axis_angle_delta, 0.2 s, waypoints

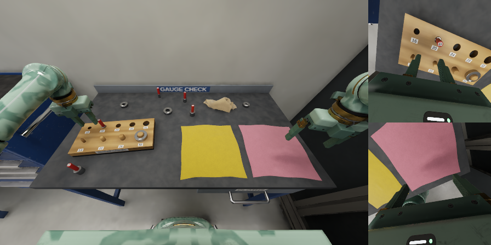R 379 -432 980, -1 -1 -100, -26 -97 1, 110. L 495 414 940, 0 0 -100, 23 -97 0, 43. Base. Head 0 50. Camera 152 0 1346, 64 0 -77, 0 -100 0

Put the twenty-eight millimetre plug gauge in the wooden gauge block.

right position: 0.0 0.0 0.0
left position: -4.0 0.6 0.1; rotation: -0.11 0.07 0.99 4.0
base: 0.0 0.0 0.0
head: -0.1 0.0
